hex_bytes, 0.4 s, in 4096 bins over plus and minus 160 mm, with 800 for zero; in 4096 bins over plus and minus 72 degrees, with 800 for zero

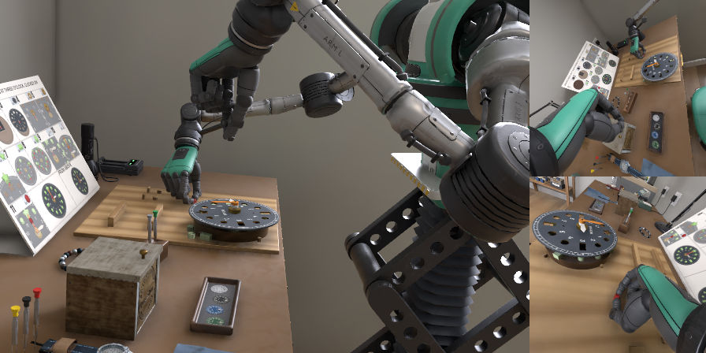R -129 416 1258, 26 96 -10, -33 -1 -95, 1, tips 18 34 106, 18 57 108, 7 44 65, -10 41 58, -21 40 52. L -37 145 777, 0 100 0, 59 0 -81, 0, tips 14 -41 123, 18 -52 126, 6 -44 68, -10 -42 60, -21 -40 54. Base. Camera 1206, 2 26 97, 100 -10 0

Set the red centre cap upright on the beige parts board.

78E86673C80B60D7C4FFF80080080080080080080080D7ED800800800800800800800800800800800800FFF800800800800800800800800800800800800800800800800800800
